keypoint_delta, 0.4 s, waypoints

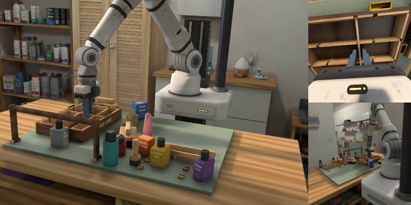R -240 387 1163, 0 100 0, 35 0 94, 17. Base. Camera 440, 1 27 96, 100 -5 0

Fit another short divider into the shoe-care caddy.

R544429464500499499500499499 B500500500
